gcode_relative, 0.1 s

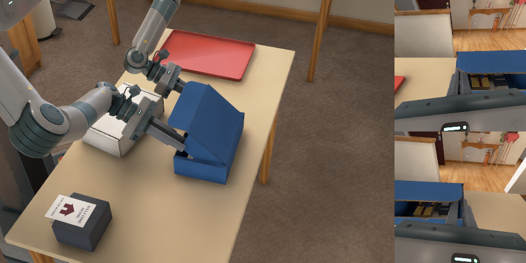R 629 -121 121, 88 0 -47, -4 -100 -7, 12. L 639 92 111, 88 5 -47, 10 -99 9, 2. Base. Camera 967 -1016 1106, -22 68 -70, 95 30 -1

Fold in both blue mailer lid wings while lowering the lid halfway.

T1 G91 G1 X-4.2 Y-14.1 Z5.6 A-1.8 B2.6 C4.2 S11.9
T2 G91 G1 X0.0 Y0.0 Z0.0 A0.0 B0.0 C0.0 S0.5
